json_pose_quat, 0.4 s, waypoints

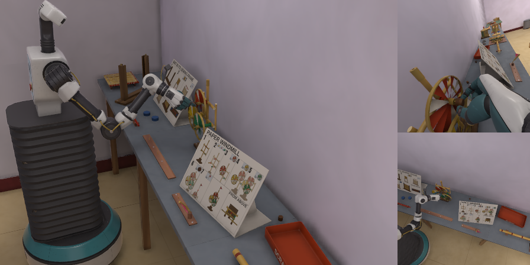R 600 -402 1048, 83 -4 -56, -4 -100 0, 5, tips 14 33 124, 15 61 125, 6 45 63, -10 43 56, -22 42 51. Base. Camera -164 -2173 1917, 36 81 -47, 91 -41 1
{"arm": {"position": [0.600, -0.402, 1.048], "rotation": [0.010, 0.883, -0.019, 0.469], "gripper": 0.005, "thumb": [0.014, 0.033, 0.124], "index": [0.015, 0.061, 0.125], "middle": [0.006, 0.045, 0.063], "ring": [-0.010, 0.043, 0.056], "little": [-0.022, 0.042, 0.051]}, "base": [0.000, 0.000, 0.000]}

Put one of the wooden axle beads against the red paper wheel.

{"arm": {"position": [0.605, -0.402, 1.048], "gripper": 0.000, "thumb": [0.015, 0.044, 0.121], "index": [0.017, 0.050, 0.121], "ring": [-0.010, 0.044, 0.056], "little": [-0.021, 0.041, 0.051]}}
